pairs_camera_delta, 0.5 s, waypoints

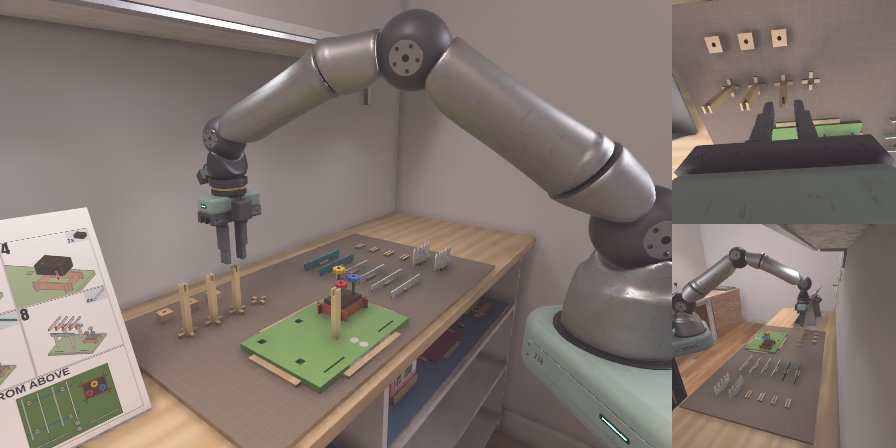R -198 59 781, 0 96 27, 63 -21 75, 26. Base. Camera 1202, 0 -96 -27

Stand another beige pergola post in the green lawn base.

position x=+0 y=+38 z=+10 | base forward=+0 left=+0 turn_left=+0.0
